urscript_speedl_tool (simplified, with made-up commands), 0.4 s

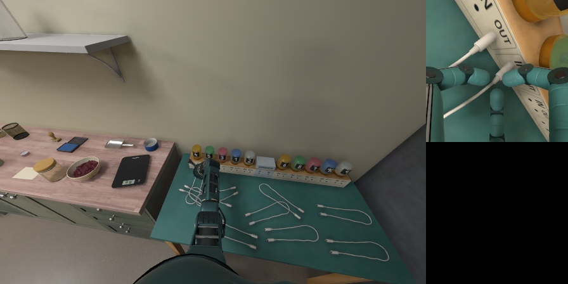R -49 757 555, 10 78 62, 92 -31 25, 19, tips 0 -19 137, 15 8 136, -15 9 136. Base. Head -23 43. Camera 801, 0 68 73, 100 0 0

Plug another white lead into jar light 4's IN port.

speedl(in_tool([-0.005, -0.003, -0.084, -0.01, 0.00, 0.02]), a=5)
rq_move(217)
set_thumb([0.000, 0.003, 0.000])
set_index([0.000, 0.000, 0.000])
set_middle([0.005, -0.001, -0.002])
set_base([0.000, 0.000, 0.000])
set_head([0.00, 0.00])
